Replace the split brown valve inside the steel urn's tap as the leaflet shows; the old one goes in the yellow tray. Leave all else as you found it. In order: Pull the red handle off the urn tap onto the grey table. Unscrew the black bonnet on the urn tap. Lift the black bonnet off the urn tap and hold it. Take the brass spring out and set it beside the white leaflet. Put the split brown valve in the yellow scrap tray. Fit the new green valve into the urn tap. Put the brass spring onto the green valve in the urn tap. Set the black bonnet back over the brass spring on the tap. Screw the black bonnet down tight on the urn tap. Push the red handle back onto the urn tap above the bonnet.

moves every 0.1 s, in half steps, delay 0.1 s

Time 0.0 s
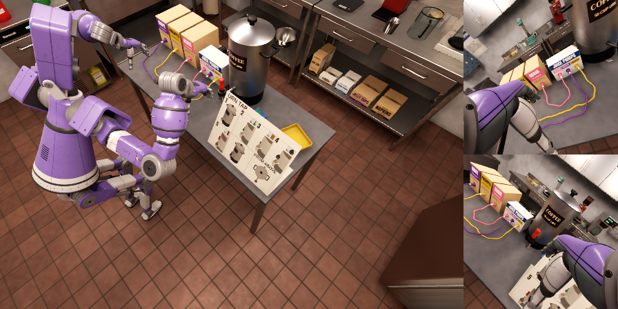C560 R464681417500600500557500582096t515488623i521606624m504606625r487607622e434684346 L386693498500600500443500418096t515512623i521394624m504394625r487393622e307655516

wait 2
Ri501500500r500489501
Ri502500500m501500500r500458494
Rm502500500r502436467
Rm502500500r503448447
Ri501500500r502476456
Rr501496478
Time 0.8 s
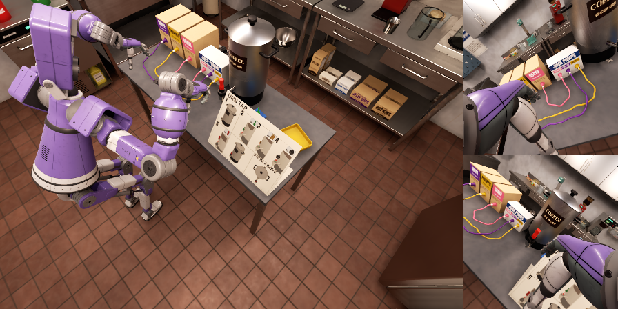C560 R464681417500600500557500582096t515488623i523606624m506606625r489544592e434684346 L386693498500600500443500418096t515512623i521394624m504394625r487393622e307655516

Rr500499493
Rr500500495
hold
Li501500500r500511501
Rr500500499 Li502500500m501500500r500542494
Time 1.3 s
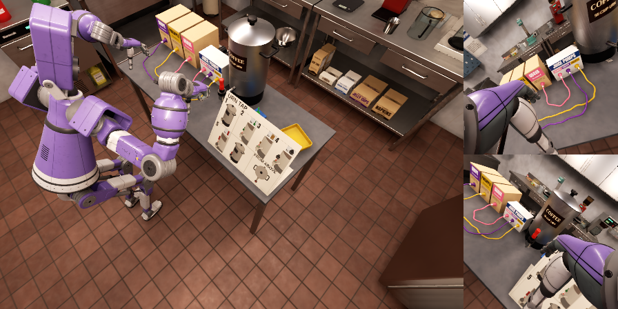C560 R464681417500600500557500582096t515488623i524605624m506606625r490540567e434684346 L386693498500600500443500418096t515512623i521394624m504394625r487393622e307655516

Lm502500500r502564467
Li502500500r503553447
hold
Lr501504475
Lr500500492
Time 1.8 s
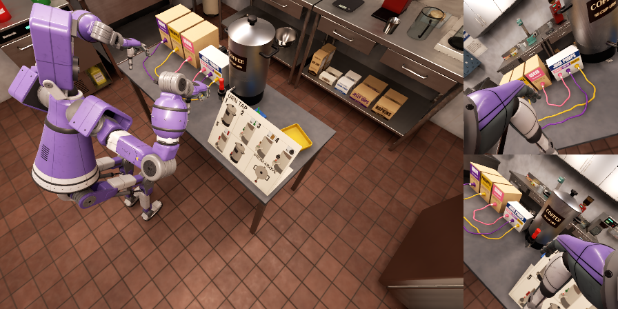C560 R464681417500600500557500582096t515488623i524605624m506606625r490540566e434684346 L386693498500600500443500418096t515512623i524395624m506394625r490461575e307655516

Lr500499496
B501498498
B503494492
B505487484
B507480477
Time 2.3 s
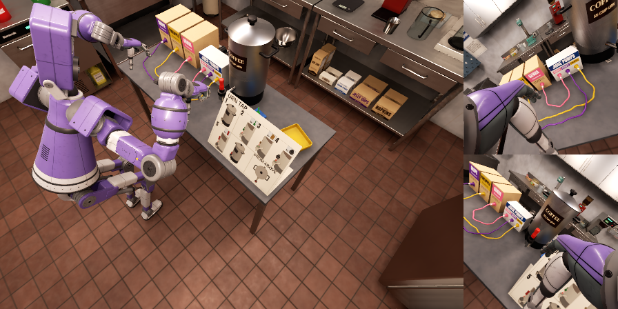C560 R464681416500600500557500582096t515488623i524605624m506606625r490540566e434684345 L387692497500600500442500418096t515512623i524395624m506394625r490460566e309655516

B509474470
B511470464
B513466459
B514464457
B513464458
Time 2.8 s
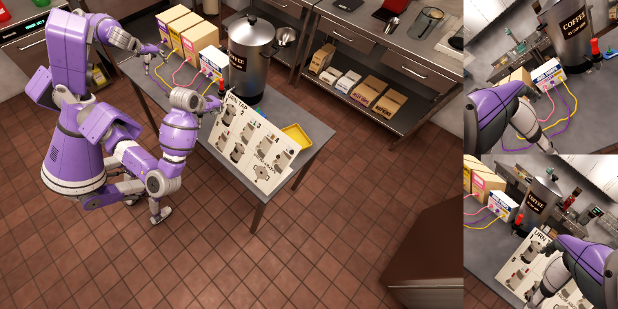C560 R479681395500600500567500575096t515488623i524605624m506606625r490540566e441684328 L412692484500600500433500425096t515512623i524395624m506394625r490460566e336655512

B513464457
B512466460
B511469463
B509474469
B508480475
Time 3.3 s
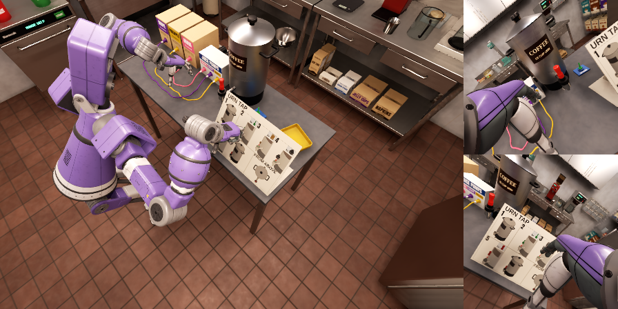C560 R496682365500600500577500564096t515488623i524605624m506606625r490540566e447684305 L442693464500600500423500436096t515512623i524395624m506394625r490460566e371655503

B506485482
B503491489
hold
hold
hold
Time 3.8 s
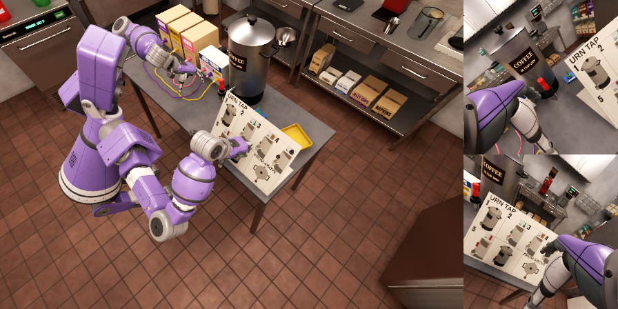C560 R500682353500600500581500559096t515488623i524605624m506606625r490540566e448684296 L453693454500600500419500441096t515512623i524395624m506394625r490460566e384655498

hold
hold
hold
hold
R498500507513498494500t500502501i500495501m500498500 L508498525500512500500t500498501i500505501m500502500
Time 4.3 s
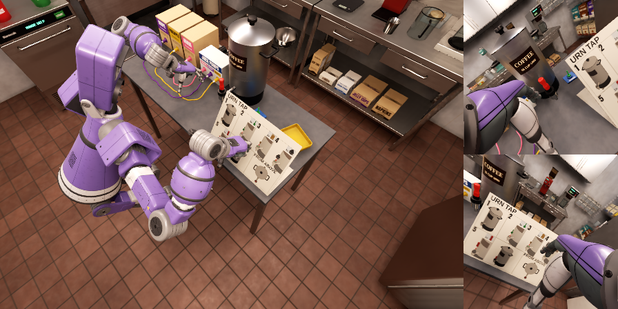C560 R500682353500600500580500559096t515488623i524605624m506606625r490540566e448684296 L452693455500600500419500441096t515512623i524395624m506394625r490460566e384655498

R498502513528496487500t500507501i500489501m500492500 L517494549500526500500t500493501i500511501m500508500
R496504522544494480500t500511501i500486501m500488500 L524492572500538500500t500489501i500514501m500512500
R497506532560492476500t500512501i500488500m500488500 L528490586500546500500t500488501i500512500m500512500
R497510547568492471500t500512500i500489500m500488500 L530490591500548500500t500487500i500511500m500512500
R498514563574492469500t500512500i500489500m500488500 L532490593499548498500t500488500i500511500m500512500
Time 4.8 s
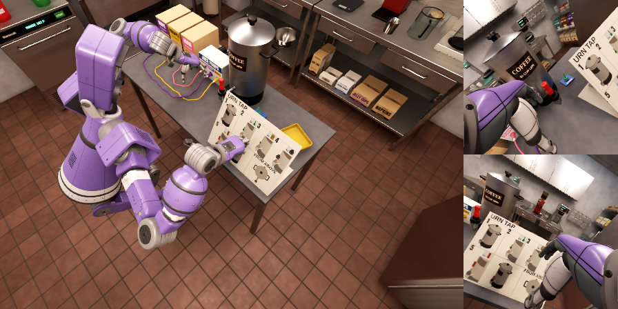C560 R500682359512595528576473559080t515498624i524591626m506595625r490540566e437691289 L457691468499600500407499462080t515502624i524409626m506405625r490460566e377662505

R500516584573492472500t500512500i500489500m500488500 L531492589499548498500t500488500i500504500m500512500e482528516
R502518596568494475500t500512500i500489500m500488500 L529492587502546499500t500495500i500504500m500505500e494522508
R502516589551496482500t500511500i500495500m500489500 L525492574502540499500t500496500i500502500m500504500e504512501
R502514575534498488500t500508500i500496500m500495500 L520494559502532499500t500496500i500503500
R503510564523498493500t500503500i500498500m500496500 L517492549501526498500t501480497i499510499m500510498r500500498
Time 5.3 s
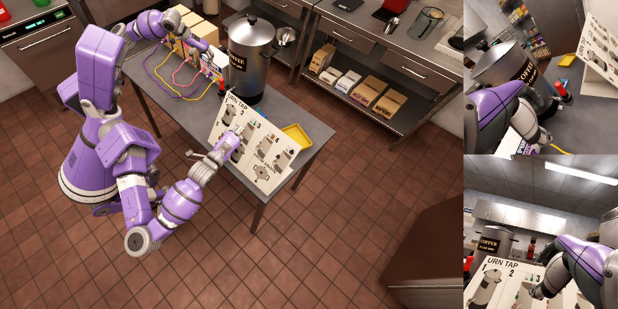C560 R501684381528559576562428533045t515516624i524575626m506577625r490540566e426702286 L464689491499600499400499502055t515488624i524419626m506418625r490460566e374669508

R499510567517498495500t500499500m500499500e545528524 L515494543500524500500t500498500i500502500m500502500r500500499
R499508571510500499500t501510498i500493499m500493498r500500498 L514498538500520500500t500503500i500499500m500499500r500500501
R499506573t500501500i500499500m500499500r501500500 L512498532502518499500t499510501r500500501
R499508571502502501500i500501500r500500501 L509498529502516499500
R497504566499502502500r500500501 L505498517i500499500
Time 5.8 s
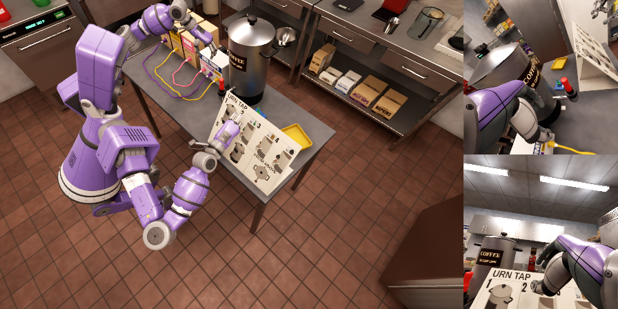C560 R501686400529547583559423524031t516524624i524570625m506570624r490540565e438708293 L468687501500600500403500523048t515484624i524421625m506421625r490460566e378670506

R495502558494502506500
R491502553492502507500m500501500 L500500500
R491502553491502505500
R495502545491502505500e542438521
R496500535491504505500e534454521
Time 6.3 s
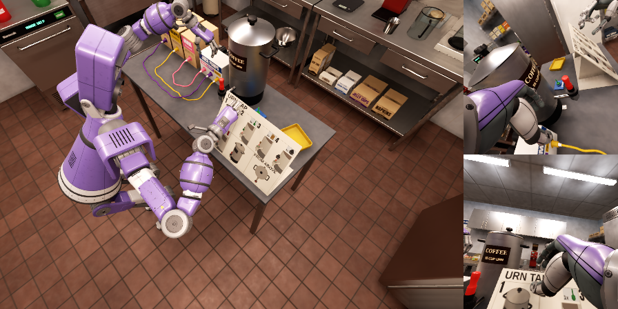C560 R499688416528552580562426526038t515520625i524573625m506573625r490540566e452702301 L469687504500600500404500527051t515486624i524421625m506420625r490460566e380670505

R497500524491504505500e528486523
R494500523491502505500e528516529
R493500525491500505500e527530536
R494498527491500505500e528530537
R494500527491502505500e529526539
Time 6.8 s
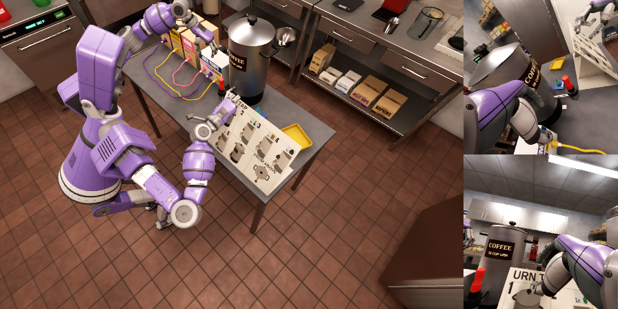C560 R498688423528560575566431530038t515520625i524573625m506573625r490540566e460700308 L469687504500600500404500527051t515486624i524421625m506420625r490460566e380670505

R493500525491502505500e527524540
R493498525493502504500
R493500525491502505500
R491500547482504510500
R484500578468508518500
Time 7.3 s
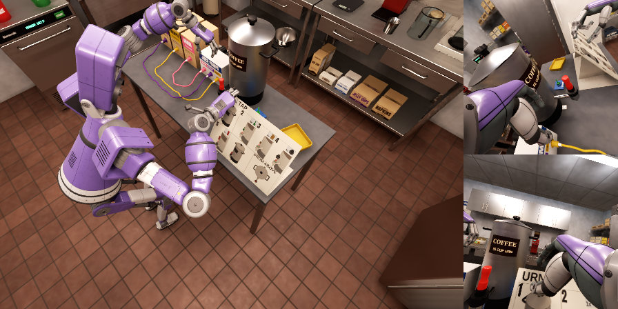C560 R496688429526567570570437534038t515520625i524573625m506573625r490540566e467706320 L469687504500600500404500527051t515486624i524421625m506420625r490460566e380670505

R476500608453508523500
R473500619441510526500
R473500623437510527500
R476502620437510525500
R481508604444508521500e468408656
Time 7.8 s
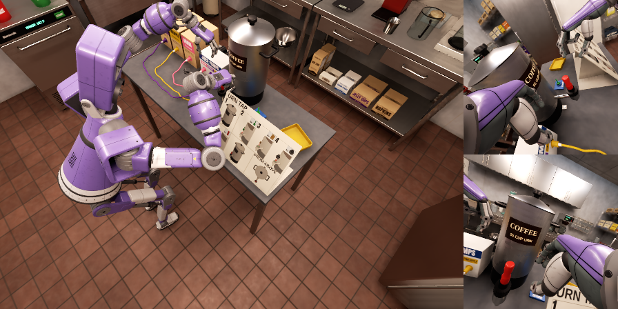C560 R491690454513593533583471548038t515520625i524573625m506573625r490540566e480697368 L469687504500600500404500527051t515486624i524421625m506420625r490460566e380670505

R488508579457506517500e464420609
R496504549474506512500e471444563
R500502521489504505500e485474527
R502502506e496494507
Re501500498
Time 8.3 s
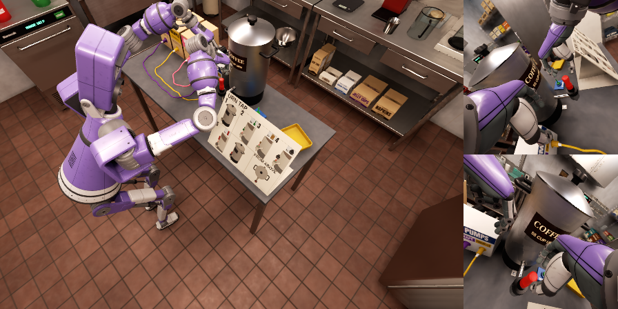C560 R487691471500600500587500549038t515520625i524573625m506573625r490540566e473680394 L469687504500600500404500527051t515486624i524421625m506420625r490460566e380670505

hold
hold
hold
R500522500
R500544500
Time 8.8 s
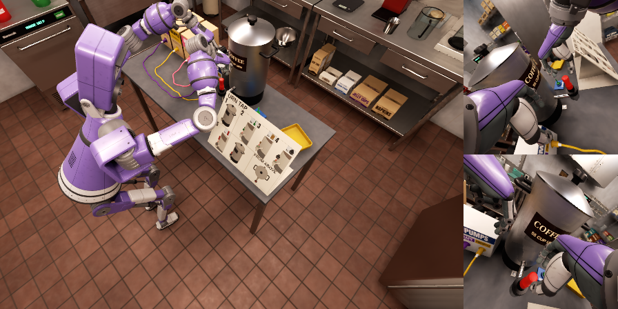C560 R487691471500600500587500549038t515520625i524573625m506573625r490540566e473680393 L469687504500600500404500527051t515486624i524421625m506420625r490460566e380670505

R502562499
R502566499t500503500i500497500m500497500
R500560500t500506500i500495500m500495500
R500548500i500495500
R500526500500498500500t500505500i500495500m500495500
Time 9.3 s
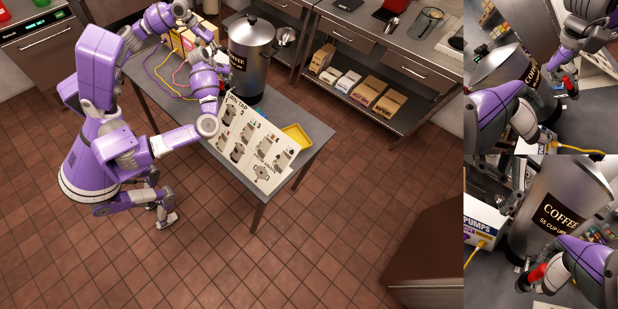C560 R488706471500600500587500549034t515522625i524571625m506571625r490540566e475689391 L469687504500600500404500527051t515486624i524421625m506420625r490460566e380670505

R500508500t500504500i500495500m500495500
Rt500504500i500495500m500495500
Rt500505500i500494500m500495500
Rt500505500i500494500m500495500
R500500500t500499500i500494500m500495500
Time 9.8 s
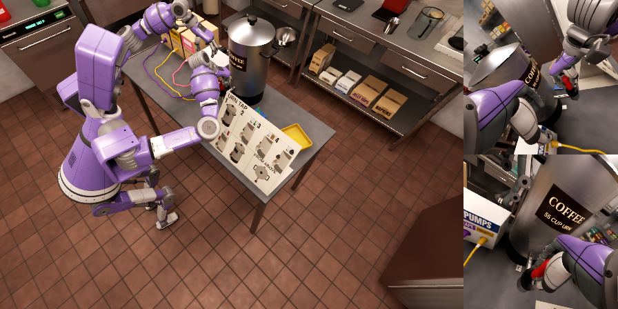C560 R488709471500600500587500549020t515529625i524563626m506564625r490540566e475691390 L469687504500600500404500527051t515486624i524421625m506420625r490460566e380670505

Rt500509497i499496498m500496498
R500490500t502523492i498490496m500491495r500500497
R498480499t504535485i497485493m499486492
R500470500t504536484i497483493m499484492r500500497
R500468500t504535484i497482493r500500497
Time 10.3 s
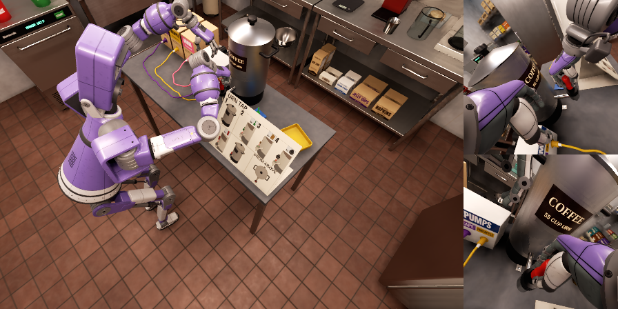C560 R488708471500600500587500549015t516531624i524561625m506561625r490540564e475691390 L469687504500600500404500527051t515486624i524421625m506420625r490460566e380670505

R500468500m500484492r500500497
R500466500
R500476500i497481492r500501497
hold
hold
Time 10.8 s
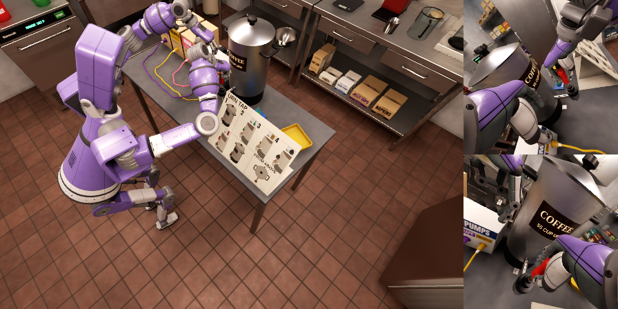C560 R487699471500600500587500549014t516532624i524561625m505561625r490540560e474686392 L469687504500600500404500527051t515486624i524421625m506420625r490460566e380670505

Rt503534484r500501498
R499502502t503531486i497483493m501485493r500501498
R487508519t502526490i497486495m501488495r500501498
R474518537t502523492i497488496m500489496r500501498e486498529
R464538555t502520493i497489496m499490496e483498532
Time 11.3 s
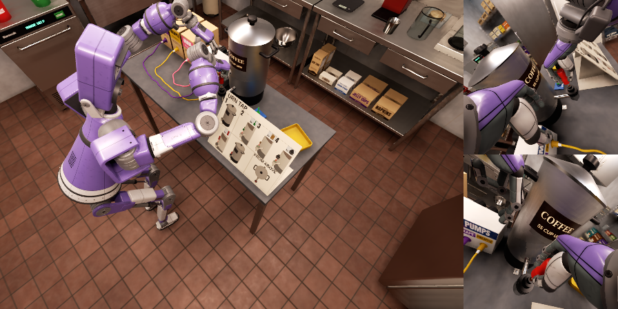C560 R487700472500600500587500549014t515532624i525560625m507562625r490542557e473686393 L469687504500600500404500527051t515486624i524421625m506420625r490460566e380670505

R462560562502500499500t501518494i497489496e481504535
R467580556t501517495i498490497m500491496e482524531
R478590544t501516495i498491497
R485602534502500501500m500492496
R493604525504502501500t502516495m500493497
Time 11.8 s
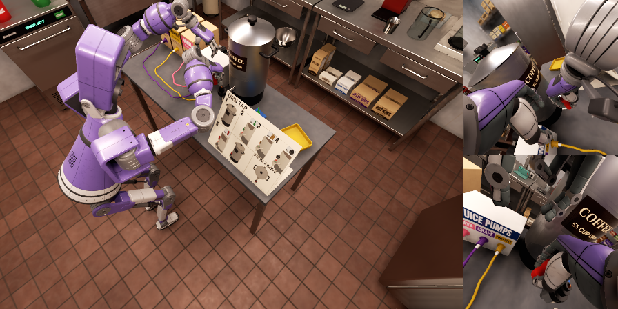C560 R478717486500600501587499549016t515531624i524561625m506562625r490543555e469690402 L469687504500600500404500527051t515486624i524421625m506420625r490460566e380670505

R498608515i498492497
R503606510504500499500e494552494
R504594505
R505576503
R502558499t501515495
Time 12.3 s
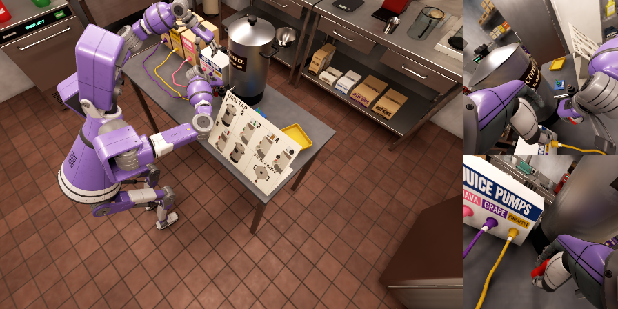C560 R478743491500600503587498549016t515531624i523561625m506562625r490543555e466704402 L469687504500600500404500527051t515486624i524421625m506420625r490460566e380670505

R502542499t501511497i499494498m500495498
R502522499t500504499i500498499m500498499
R500508500t500499500i500501500m500501500
Rt500499500i500502500
Rt500498500i500502500m500502500
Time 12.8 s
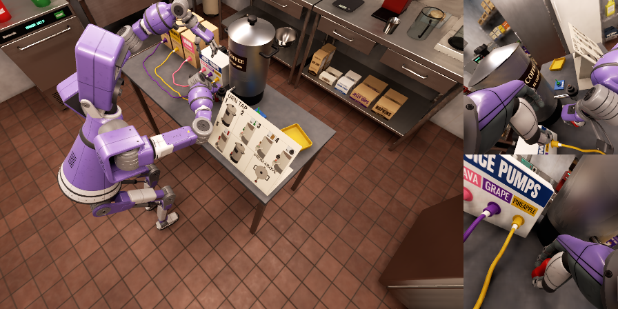C560 R478753491501600504587498549018t515530624i524562625m506563625r490543555e465709401 L469687504500600500404500527051t515486624i524421625m506420625r490460566e380670505

Rt500498500i500502500m500503500
Rt500495500i500506500m500506500r500499502
Rt500492500i500510500m500509500r500499505
Rr500498508
Rt500496500i500505500r500498506
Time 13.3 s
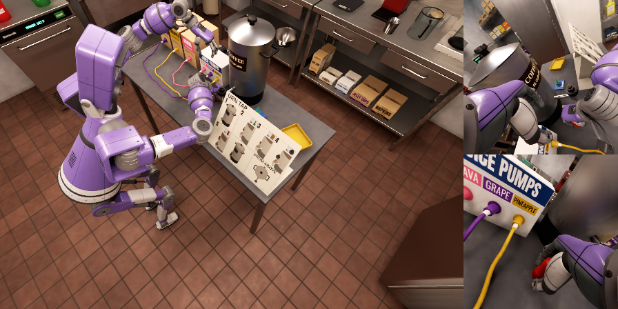C560 R478753491500600503587498549030t515524624i524568625m507569625r490542557e465709401 L469687504500600500404500527051t515486624i524421625m506420625r490460566e380670505

R500496500r500499505
R500478500r500500503
R500456500
R500436500e509464503
R499426498r500500501e509458503
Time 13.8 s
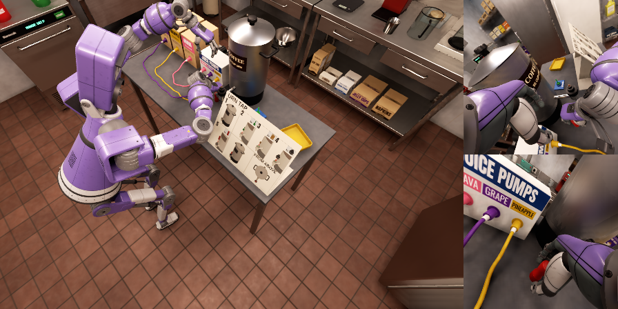C560 R478749491500600504587498549038t515520624i524573625m507573625r490541565e466707401 L469687504500600500404500527051t515486624i524421625m506420625r490460566e380670505

R491414490e511456501
R478408477498502501500e511456497
R468408455498504501500e517456487
R461406434498504501500e526446467
R464418415498504501500e531448451
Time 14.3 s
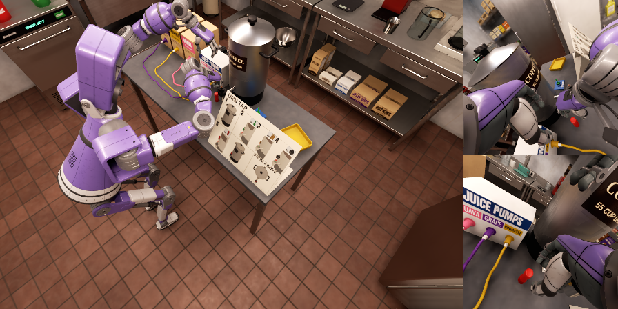C560 R474726486500600503588498548038t515520624i524573625m507573625r490541566e469696400 L469687504500600500404500527051t515486624i524421625m506420625r490460566e380670505

R470426400e535436435 L501500498500502500500
R481440391496504501500e535422416 L508506485500510500500
R491448381496504501500e530406399 L519514467500522500500
R498456377496504501500e518402382 L531524445501536502500
R505464377497504503500e511430378 L541530427500546500500
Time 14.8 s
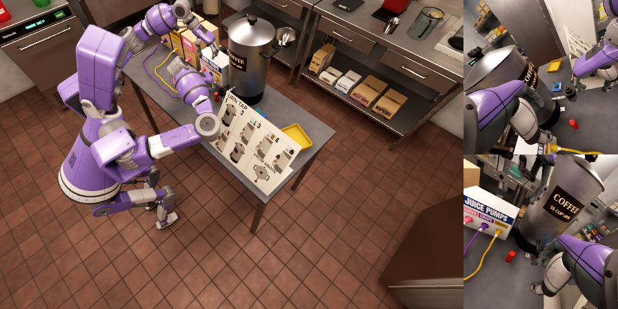C560 R467708460501600502589498545038t515520624i524573625m507573625r490541566e477678381 L471688500500600500406500534051t515486624i524421625m506420625r490460566e383671504

R510472376497504503500e506470381 L547540415500554500500
R515476376497504503500e500492383 L551546412500560500500
R516480380496504501500 L549552414500560500500
R516482393 L543548427500552500500
R510486417 L530542447500538500500
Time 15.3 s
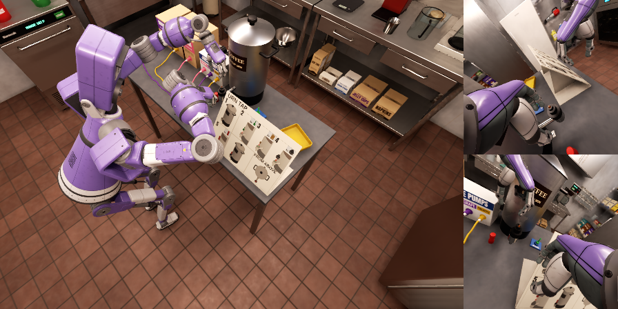C560 R470700428501600501591499542038t515520624i524573625m507573625r490541566e478669350 L483699479500600500433500574051t515486624i524421625m506420625r490460566e400675492

R507490441499502502500 L521532465500524500500
R503496470 L510518484500512500500
R501500489498500501500
hold
hold
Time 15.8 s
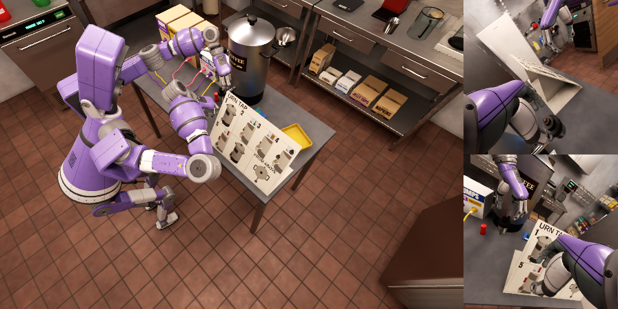C560 R471698414500600500591500541038t515520624i524573625m507573625r490541566e476671336 L487706471500600500450500587051t515486624i524421625m506420625r490460566e409677482

hold
hold
L502514499
L502532499
L500546500
L500550500t500497500i500503500m500502500
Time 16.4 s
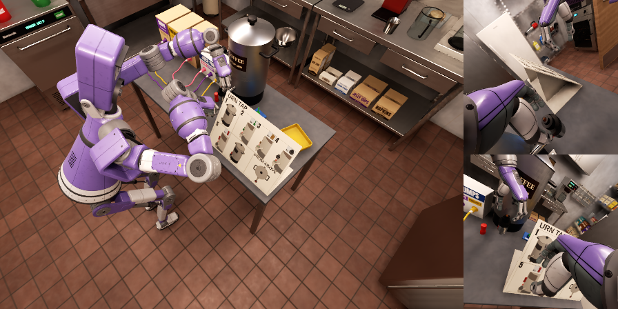C560 R471698414500600500591500541038t515520624i524573625m507573625r490541566e476671336 L488709471500600500450500586051t515486624i524421625m506420625r490460566e409679483

L500544500t500494500i500505500m500505500
L502534499i500505500
L502518499t500495500i500505500m500505500
Lt500496500i500505500m500504500
Lt500501500i500505500m500504500
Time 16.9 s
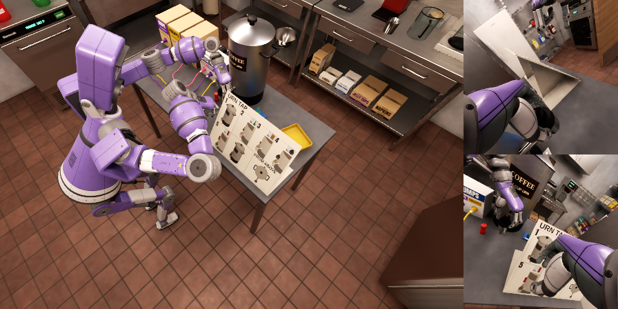C560 R471698414500600500591500541038t515520624i524573625m507573625r490541566e476671336 L488719471500600500450500586041t515481624i524426625m506425625r490460566e408685485

Li500500499m500504500
Lt500494499i500504499m500502499
L498500501t502479496i499510498m500507498r500500498
Lt503468491i498516497m500512496r500500497
Li498516496m500513495
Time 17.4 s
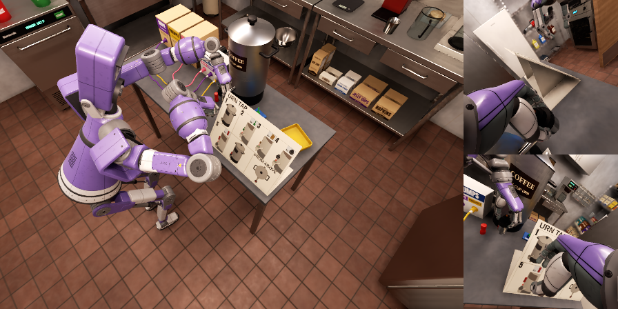C560 R472698414500600500591500541038t515520624i524573625m507573625r490541566e476671336 L488719471500600500450500586036t515480624i524428625m506428625r490460565e408685485

L500500500499496498500t503468490i498518496m500515495r500500497
L500500500502470499500i498518495r500500497e469502536
L500500500502440499500t504467489m500515495
L500500500500416500500t506465488i497519495m499516494r500500497
L501500502499404498500t511465488m499517494
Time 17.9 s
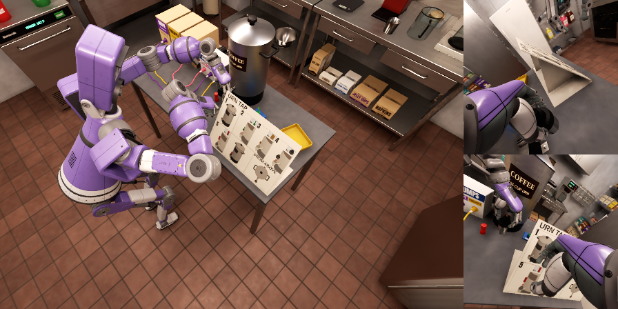C560 R471698414500600500591500541038t515520624i524573625m507573625r490541566e476671336 L487719471500600501428499569034t508478624i525430625m507428625r490460561e402686491

L501498504499398498500t513465488r500499497
L501500502499400498500t514465488
L500500500498398501500
L499500498500394500500t507465487r500499498
L501500498500390500500
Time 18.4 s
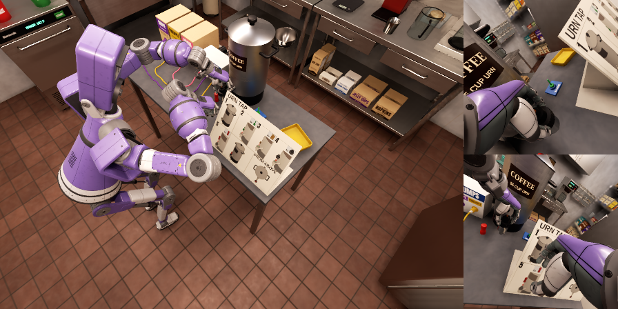C560 R471698415500600500591500541038t515520624i524573625m507573625r490541566e476671337 L487719471500600500401500485034t517479624i525428626m506430625r490459557e394681498

L501500496500388500500
L503500497500388500500e565480430
L503500497502390499500t503467489m500514495r500499500
L503500497502400501500t502483496i498509498m500507498
L503500497501410502500t501500500i500499500m500499500r500501500e557498414
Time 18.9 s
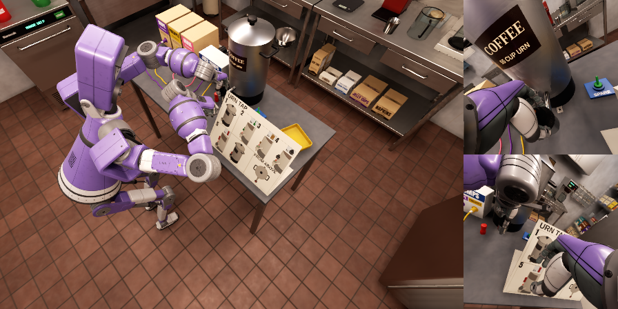C560 R471698414500600500591500541038t515520624i524573625m507573625r490541566e476671337 L487719471501600500457500410035t516479624i525429626m506430625r490457556e407675485

L501500498500456500500t502500500i500498500r500501500
L501500498500518500500t502501500i500498500m500498500
L500500500501570502500t502501500i500498500m500499500
L500500500501598502500t501502500i500497500m500498500e446498577
L500500500500608500500t500507500i500493500m501492500r500501504
